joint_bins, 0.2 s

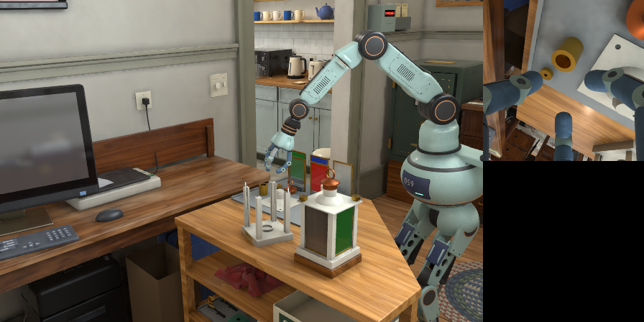R joints 20 36 94 8 18 -126, 586 -221 123, 39 -14 -91, -12 97 -21, 44, tips 0 -30 146, 26 15 147, -26 15 147. Torso joints 272. Base. Camera 1370 1326 693, -37 -88 -30, -92 40 -3

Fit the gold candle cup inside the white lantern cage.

128 129 127 128 128 128 80 128 128 128 128 128 128 128 128 128 128 128 128 128
